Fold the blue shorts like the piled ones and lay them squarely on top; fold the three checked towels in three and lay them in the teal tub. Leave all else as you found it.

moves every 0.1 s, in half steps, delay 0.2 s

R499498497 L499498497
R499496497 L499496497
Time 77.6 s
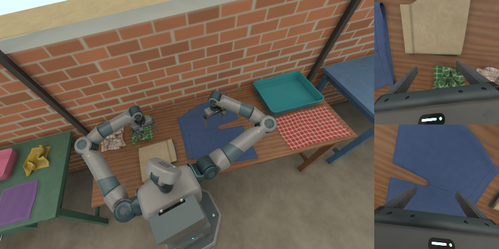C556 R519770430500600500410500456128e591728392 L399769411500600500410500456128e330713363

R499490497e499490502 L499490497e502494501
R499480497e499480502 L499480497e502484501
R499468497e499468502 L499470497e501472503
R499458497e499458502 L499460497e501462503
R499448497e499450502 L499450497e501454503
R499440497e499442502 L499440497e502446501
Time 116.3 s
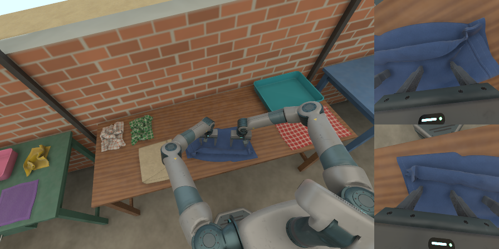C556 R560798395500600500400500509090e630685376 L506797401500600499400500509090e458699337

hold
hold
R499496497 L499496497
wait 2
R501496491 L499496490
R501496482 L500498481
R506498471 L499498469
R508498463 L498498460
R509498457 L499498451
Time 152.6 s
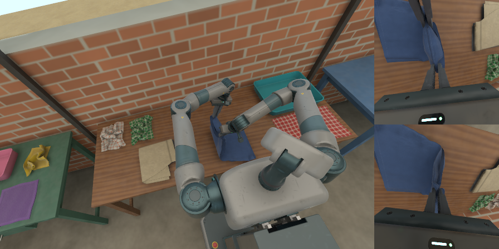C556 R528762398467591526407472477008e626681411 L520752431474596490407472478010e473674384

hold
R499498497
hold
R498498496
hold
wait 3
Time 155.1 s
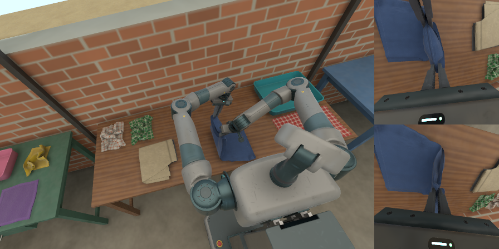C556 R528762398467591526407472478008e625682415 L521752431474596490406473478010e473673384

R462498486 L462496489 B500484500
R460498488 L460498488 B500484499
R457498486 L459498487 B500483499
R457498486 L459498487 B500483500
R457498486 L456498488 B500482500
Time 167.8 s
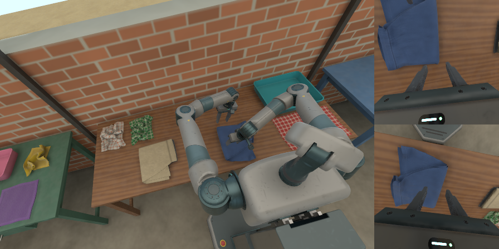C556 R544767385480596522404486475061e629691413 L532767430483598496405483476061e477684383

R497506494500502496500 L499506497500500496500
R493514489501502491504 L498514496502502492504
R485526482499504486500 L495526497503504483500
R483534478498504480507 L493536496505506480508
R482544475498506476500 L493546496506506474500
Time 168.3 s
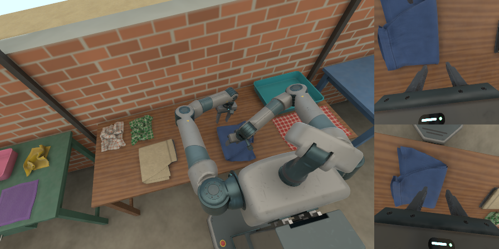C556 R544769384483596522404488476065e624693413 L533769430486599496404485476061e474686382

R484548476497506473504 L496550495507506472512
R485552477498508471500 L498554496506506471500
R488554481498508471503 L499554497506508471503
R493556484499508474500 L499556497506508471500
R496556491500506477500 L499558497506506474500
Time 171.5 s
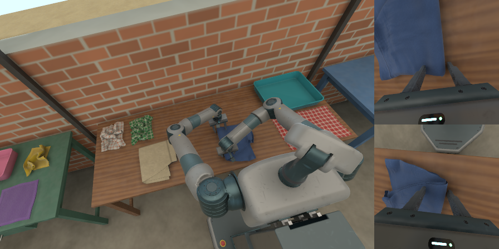C556 R540797379515597520403518484067e600708406 L532798430518598503403518484067e462707371

R516506500 L514506499
R517506503502500489490 L516506500501500491495
R520506502502500489494 L519506500502500489500
R517504503502500489497 L519506500502500489490
R517506503502500489500 L521506501503502488490
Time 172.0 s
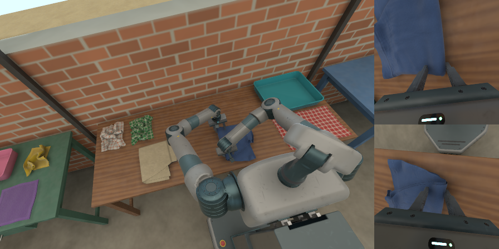C556 R541797379519596521404522484056e598707406 L533798430522598503404522483058e461708370

R515506502503500488494 L516506500503500488497
R517506503503500488500 L518506501503500488500
R517506503503500488495 L516506500503500488492
R520506502502500485500 L519508500502502485500
R520506502502500485493 L516506500502502485496
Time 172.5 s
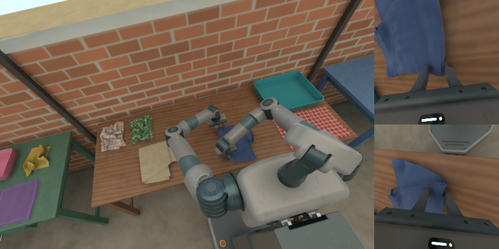C556 R543797379524595522405528484041e596707405 L535798430527596505405528484039e460710368

R521506503503500483500 L520506502503500483500
R518506501503500483495 L518506501503500483493
R521506503503500483500 L522506502503500483500
R520504502502500485493 L518506501504500486494
R521506503 L521506501
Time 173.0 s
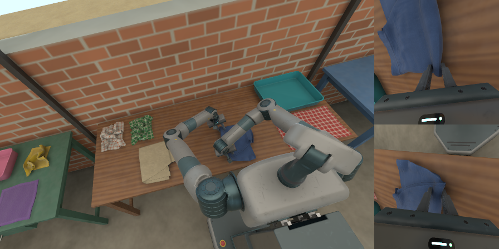C556 R545797380533591523408537485025e592707404 L536798430537593506409537484025e457712366

R517504503501500494490 L518504501501500494490
R517502503500500496490 L520502502500502496490
R513498501501500498491 L515498502502500497492
R510498499500500500491 L509498501501500498492
R506500497500500500494 L503498499501500498494
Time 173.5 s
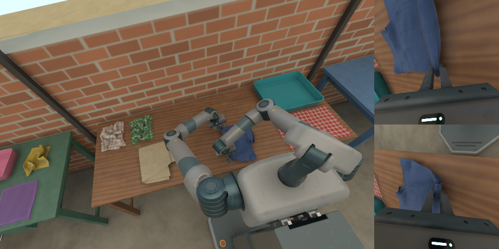C556 R547797381537590524410541485013e591707404 L539798431540592506410540485012e458713365

R505502496500500500494 L501502498500500500494
R502502497498500499494 L498504499500500500495
R502502497498500499495 L498504499501500503495
R502502497497500501495 L497504498501500503495
R502502497499500502500
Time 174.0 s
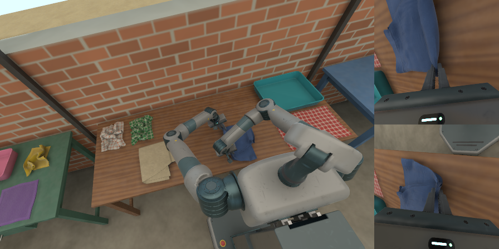C556 R547797381537590524410541485011e591707404 L540797431541591507410542485009e457714365

hold
hold
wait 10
R505494496498500503500 L501496498500500504500
R508482498499500506500 L503484499499500506500
R513468498497500510500 L507468500498498511500
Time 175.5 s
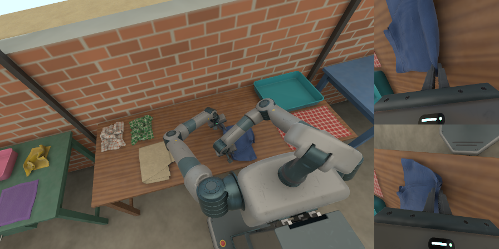C556 R547797380536590524410540485011e591707404 L540797431541591507410541485009e457713365

R517454499497500512500 L513454501498498515500
R521444501496500514500 L518442501498498515500
R525440501498498515500 L522436502498500515500
R528438503497498512500 L526434504498498515500
R533438503498498511500 L527434505499498513500
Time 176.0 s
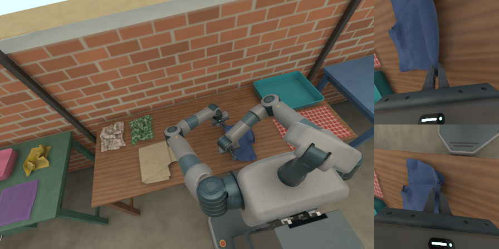C556 R550788381528593523407532484011e600701408 L542789431533594506407533484008e460707370

R535440504498498508500 L535438504498498511500
R539440505499498509500 L536438505499498509500
R541442506499498509500 L539440505498498508500
R543442507499500509500 L539440505499498509500
R542442504498500508500 L538440506498498511500
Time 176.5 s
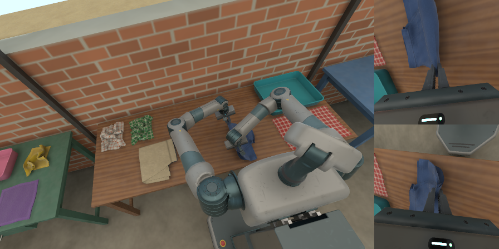C556 R557776382521595522405525482011e611693413 L549776432525597505405526482008e466698376

R541440506498498508500 L538440506498500511500
R540440503498498508500 L536440505498498511500
R539438505499498509500 L533438503498498508500
R536438503498498508500 L528436503499498506500
R533436503499496506500 L524436503500496504500
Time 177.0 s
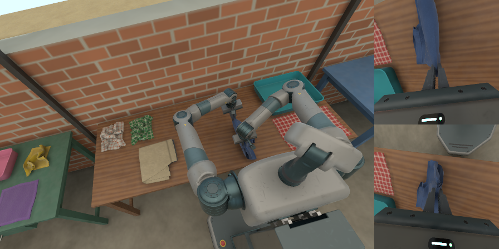C556 R566765384515597521404519481010e625684415 L556765434519598504404519481008e475690381

R528436503 L522434502500496504500
R528434503501496503500 L520434502500494504500
R527432502499496502500 L520432502
R527432502499494502500 L518432501498496503500
R524434503499494502500 L516432500499496502500
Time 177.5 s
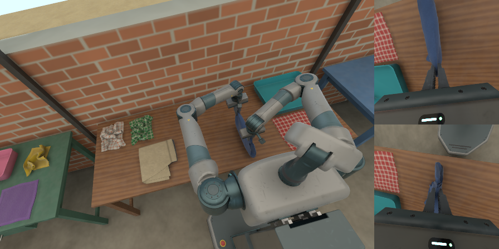C556 R572752385511597521404516478010e635674415 L561752435515599503404516478008e481682384

R522438502499496502500 L512436500501496503500
R516448500499496502500 L510446499501496503500
R512458500 L505458499
R505472499 L503474499
L500486500500498500500
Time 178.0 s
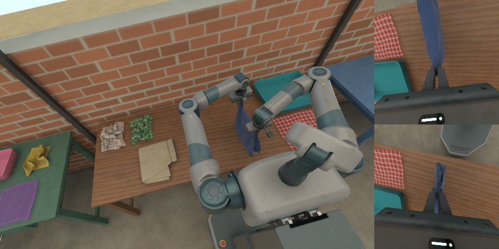C556 R577740386509598520404514475010e643665414 L564740435513599503404514476008e484674386

R499494497 L499494497
hold
hold
hold
hold
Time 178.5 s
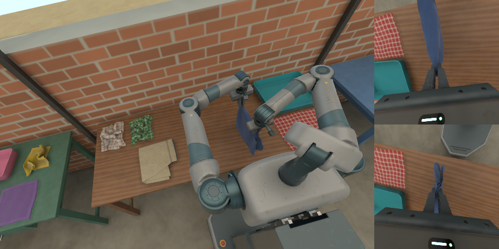C556 R577739386509598520404514475010e643664414 L564739435513599503404514475008e484673386

hold
hold
hold
hold
hold
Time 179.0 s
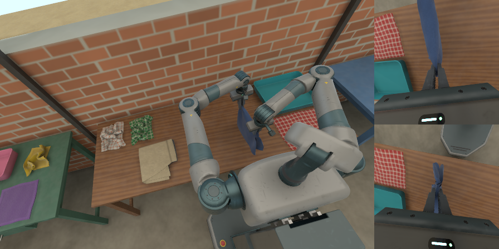C556 R577739386509598520404514475010e643664414 L564739435513599503404514475008e484673386

hold
hold
hold
hold
hold
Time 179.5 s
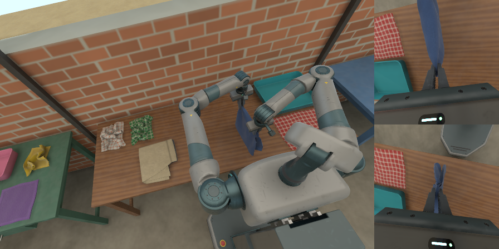C556 R577739386509598520404514475010e643664414 L564739435513599503404514475008e484673386

hold
hold
hold
hold
hold
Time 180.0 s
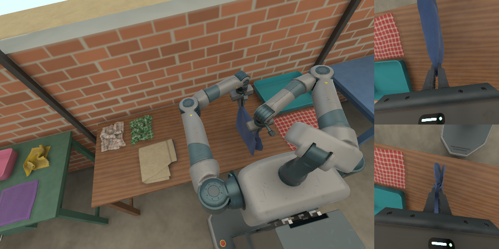C556 R577739386509598520404514475010e643664414 L564739435513599503404514475008e484673386

hold
hold
hold
hold
hold
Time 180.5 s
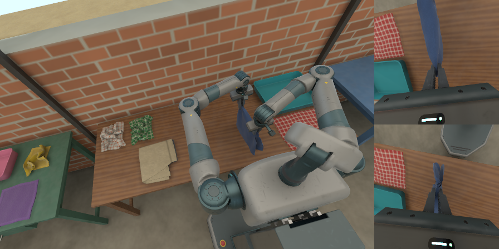C556 R577739386509598520404514475010e643664414 L564739435513599503404514475008e484673386

hold
hold
hold
hold
hold
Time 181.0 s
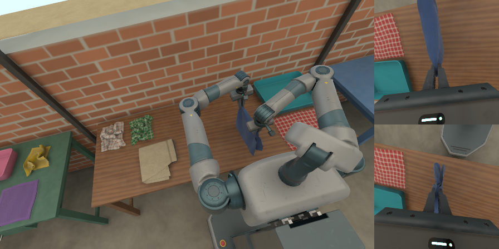C556 R577739386509598520404514475010e643664414 L564739435513599503404514475008e484673386

hold
hold
hold
hold
hold
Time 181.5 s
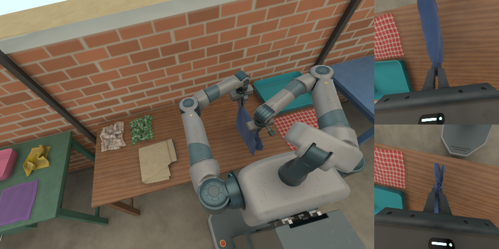C556 R577739386509598520404514475010e643664414 L564739435513599503404514475008e484673386

hold
hold
hold
B500504500
B500511500
B500520500
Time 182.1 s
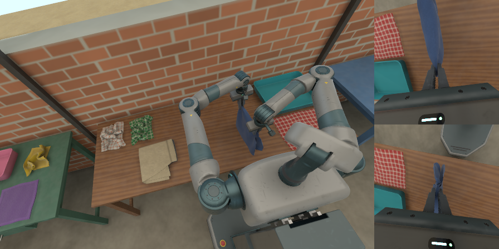C556 R577739386509598520404514475010e643664414 L564739435513599503404514475008e484673386

B500529500
B500538501
B500546501
B500552500
B500558500
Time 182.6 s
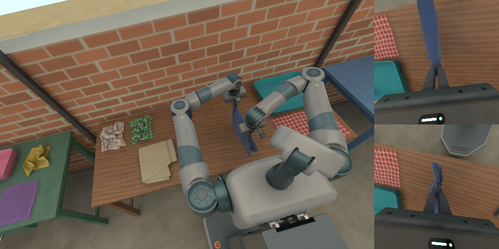C556 R561739382509598520404514475010e627664411 L548739432513599503404514475008e468673382

B500563500
B500567501
B500571500
B500574501
B500575500
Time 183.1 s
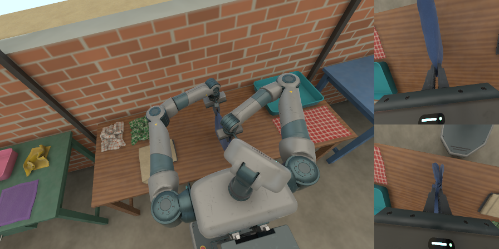C556 R529739375509598520404514475010e595664403 L517739424513599503404514475008e436673374

B500575501
B500574500
B500572501
B500568500
B500564501
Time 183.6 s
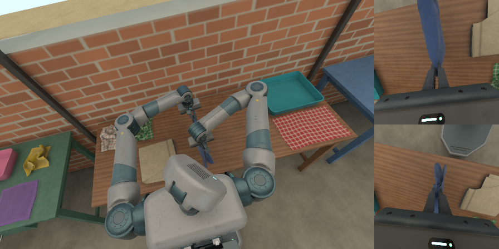C556 R492739366509598520404514475010e558664394 L479739415514599504404514475008e399673365

B500559500
B500553501
B501547500
B501539500
B500531500
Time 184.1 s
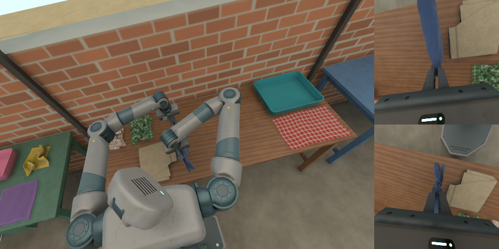C556 R463739358509598520404514474010e529664387 L450739408514599504404514474008e370673358

L503498499 B499522500
B500513500
hold
hold
hold
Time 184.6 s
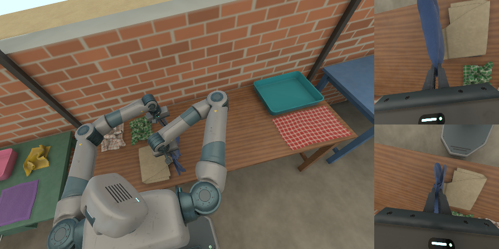C556 R453739356509597520404514474010e519664385 L440739405514599504404514474008e360673355

hold
hold
hold
hold
hold
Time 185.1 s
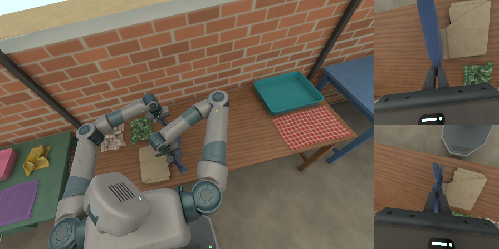C556 R453739356509598520404514474010e520664385 L440739406513599504404514474008e360673356

hold
hold
hold
hold
hold
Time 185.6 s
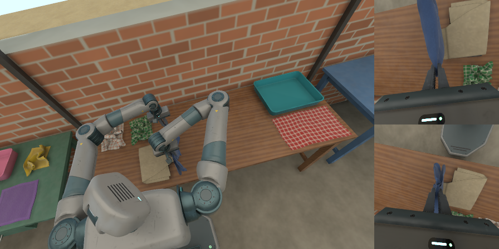C556 R453739356509598520404514474010e520664385 L440739406513599503404514474008e360673356

hold
hold
hold
hold
hold
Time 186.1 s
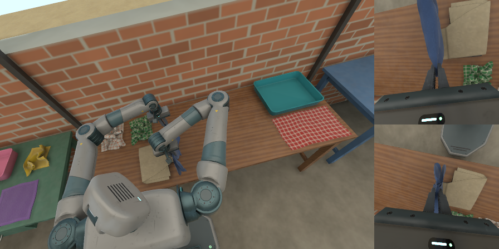C556 R453739356509598520404514474010e520664385 L440739406513599504404514474008e360673356

hold
hold
hold
hold
hold
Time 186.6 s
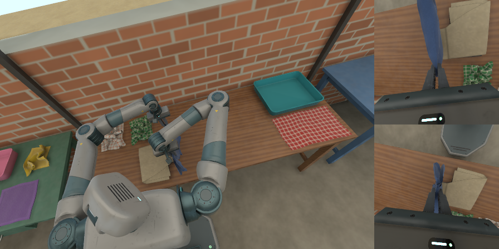C556 R453739356509598520404514474010e520664385 L440739406513599504404514474008e360673356

hold
hold
hold
hold
hold
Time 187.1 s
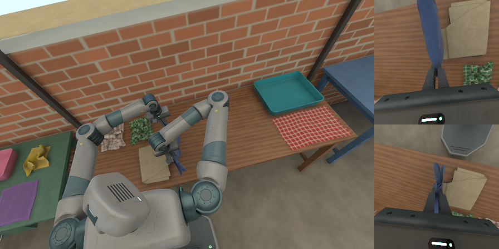C556 R453739356509598520404514474010e520664385 L440739406513599504404514474008e360673356

hold
hold
hold
R491502495 L491502495
R482508494 L482508494501500498500
R472518493501500498500 L472518493
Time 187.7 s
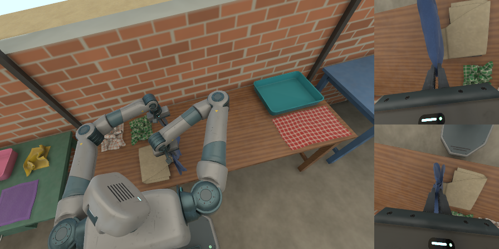C556 R453739356509598520404514474010e519664385 L440739406513599504404514474008e360673356

R464524490502500497500 L463524492502500497500
R458532489 L458530489502500497500
R456536488503500495500 L453534489500500496500
R456538488503500495500 L456538488501500494500
R458540489501498494500 L458542489501500494500
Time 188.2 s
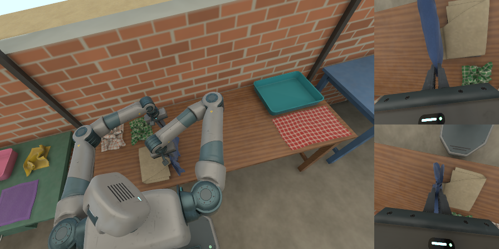C556 R448744355511597521405516475010e509669386 L434743404515599505405516475008e353677353

R460544488502498492500 L461544491502500492500
R462546489502500492500 L463546492502500492500
R464548490502500492500 L464548490503500490500
R464546490502500492500 L464546490503500490500
R464546490502500492500 L462546489503500490500
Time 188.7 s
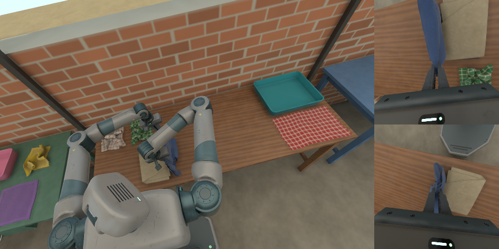C556 R439753353516596522406521475010e495676386 L426753403520598505405521475008e343684349

R462544489502500492500 L462544489502500492500
R460544488502500492500 L460544488502500492500
R460542488502498492500 L460542488502500492500
R459542487502498492500e431510487 L460542488502500492500
R459542487504498493500e425496486 L459542490502500492500
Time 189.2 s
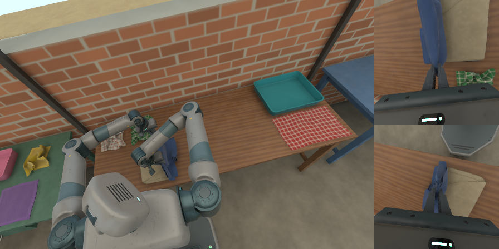C556 R432762352522595523407527476010e483683384 L419762401526596507407527476008e333692343

R459542487504500493500e428496485 L458542489502500492500
R460542488502500492500e434510482 L458542489501500491500
R460542488502500492500 L458540489501500491500
R460542488502500492500 L460540488502498492500
R460542488502500492500 L462540489503498490500
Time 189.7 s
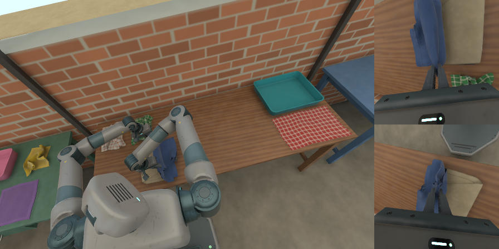C556 R423771350527593525409533476010e468684381 L410771399532595508409533476008e325698336

R460540488502500492500 L460542488503500490500
R462542486502500492500 L460542488503500490500
R463542488502498492500 L460542488503500490500
R465540489502498492500 L462538489502500492500
R467536490502498492500 L464534490502500492500
